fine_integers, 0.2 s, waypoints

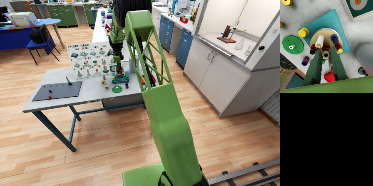R 945 149 112, 0 0 -100, 95 -30 0, 22. Base. Camera 20 176 679, 71 -16 -69, -22 -97 0
94458,14872,11188,-25316,-18570,3,2150,0,0,0

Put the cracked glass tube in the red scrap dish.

94449,14872,11199,-25316,-18569,5,1061,0,6,2
